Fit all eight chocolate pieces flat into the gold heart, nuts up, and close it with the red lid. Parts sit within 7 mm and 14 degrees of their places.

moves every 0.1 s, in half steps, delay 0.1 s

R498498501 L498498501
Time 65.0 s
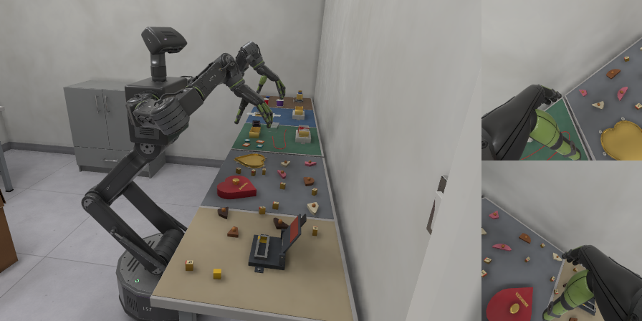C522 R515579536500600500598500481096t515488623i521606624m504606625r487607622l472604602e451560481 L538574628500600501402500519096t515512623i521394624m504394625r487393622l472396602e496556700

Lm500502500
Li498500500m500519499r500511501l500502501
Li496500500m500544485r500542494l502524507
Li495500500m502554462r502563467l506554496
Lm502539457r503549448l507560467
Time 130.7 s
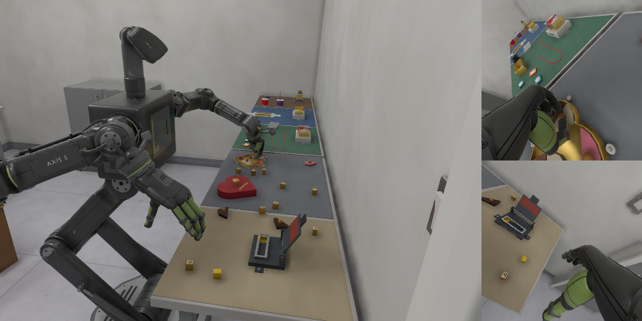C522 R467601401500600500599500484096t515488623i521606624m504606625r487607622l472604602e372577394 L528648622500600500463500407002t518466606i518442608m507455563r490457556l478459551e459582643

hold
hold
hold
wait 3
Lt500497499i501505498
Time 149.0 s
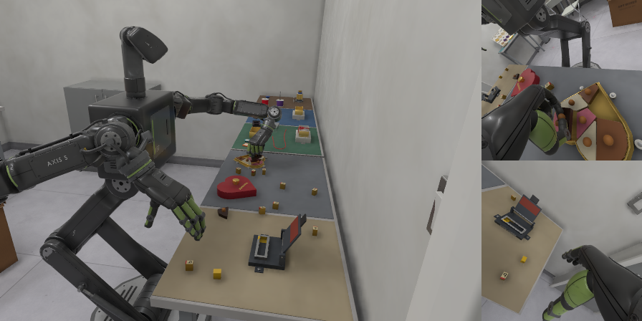C522 R467601401500600500599500484096t515488623i521606624m504606625r487607622l472604602e372577394 L524643609500600500573500569002t518466606i519442608m506455563r490457556l478458551e473587636

L500514500
L500514500
L500512500
L500512500
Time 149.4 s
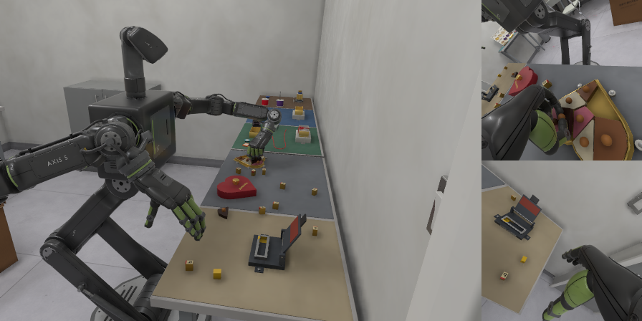C522 R467601401500600500599500484096t515488623i521606624m504606625r487607622l472604602e372577394 L524646609500600500572500569002t518466606i519442608m506455563r490457556l478458551e473588636

L500510500
L501508498
L501506498
L500504500
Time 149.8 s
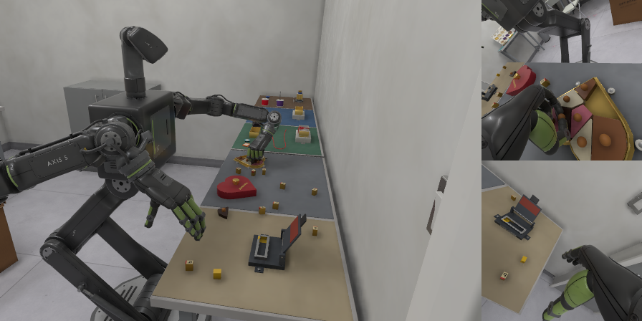C522 R467601401500600500599500484096t515488623i521606624m504606625r487607622l472604602e372577394 L524648609500600500572500569002t518466606i519442608m506455563r490457556l478458551e473589635

hold
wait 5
L500500500t500498499i501504498
L500498500t500499500i500501500
Lt500502500i500498500
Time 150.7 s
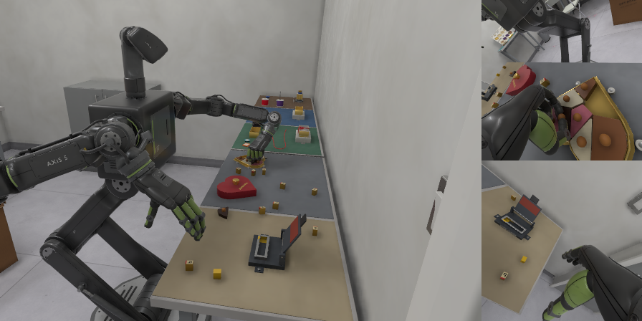C522 R467601401500600500599500483096t515488623i521606624m504606625r487607622l472604602e372577394 L524649609500600500572500569002t518466606i519442608m506455563r490457556l478458551e474589635

L500496500t500504500i499496500
L500488500t500507500i499492500m500501502r500501502l500501501
L501478498i499493500m500501506r500502504l501502503
L497462492t499502500i499497499m500502507r500503505l501503504
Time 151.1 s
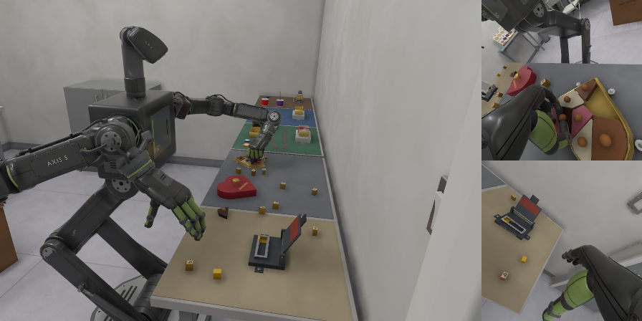C522 R467601401500600500599500483096t515488623i521606624m504606625r487607622l472604602e372577394 L524647609500600500572500569011t518472606i518436608m506456564r490457557l478459552e473588635

L489450481m500500506r500501506l501501505
L475454461t500499500m500500505r500500504
L464466438m500499504r500499503l500500503
L452482412499502502500r500500502
